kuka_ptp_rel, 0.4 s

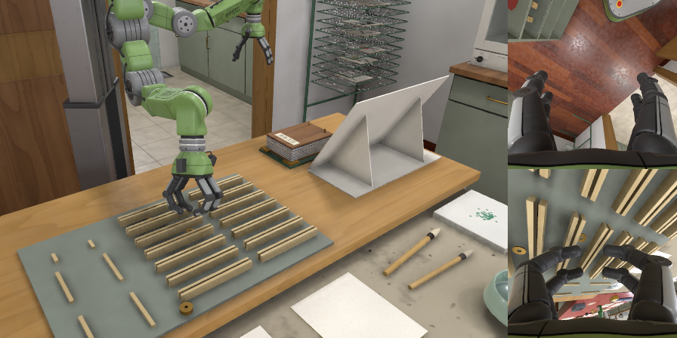R joints 59 -14 36 82 20 -102 1, 266 -609 61, 0 -40 -92, 87 -45 19, 28, tips 18 -22 131, 18 22 131, -18 22 131, -18 -22 131. L joints 24 -23 80 56 61 -149 17, 438 353 169, 0 0 -100, -94 33 0, 126, tips 19 74 147, 18 -74 147, -18 -74 147, -18 74 147. Torso joints 816. Base. Camera 365 -1447 651, 4 87 -49, 100 -4 2

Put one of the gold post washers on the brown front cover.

R: PTP_REL {A1 -0.52, A2 2.64, A3 3.12, A4 -7.00, A5 2.59, A6 -8.05, A7 30.61}
R: GRIP(27.6)
